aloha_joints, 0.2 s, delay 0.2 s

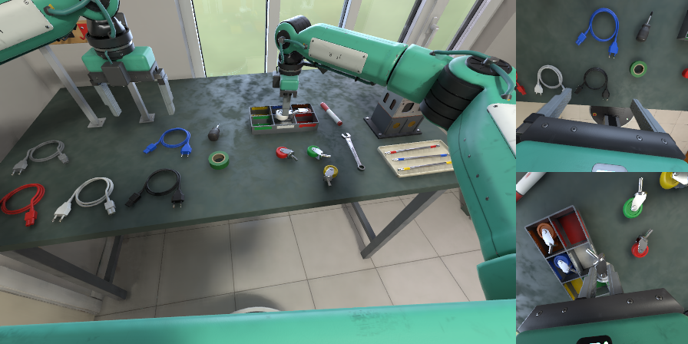R joints 94 20 -93 66 -86 91 -37, 727 -117 106, -1 0 -100, -99 12 1, 20. L joints 106 47 -88 102 -77 101 -123, 566 233 227, 0 0 -100, 0 -100 0, 110. Torso joints 525. Camera 133 -3 512, 64 -3 -77, -4 -100 0
[1.845, 0.814, -1.535, 1.787, -1.337, 1.757, -2.144, 1.00, 1.646, 0.348, -1.620, 1.148, -1.494, 1.586, -0.647, 0.18, 0.525]

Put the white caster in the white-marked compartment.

[1.845, 0.815, -1.535, 1.789, -1.336, 1.757, -2.143, 1.00, 1.610, 0.254, -1.624, 0.928, -1.519, 1.561, -1.030, 0.13, 0.526]
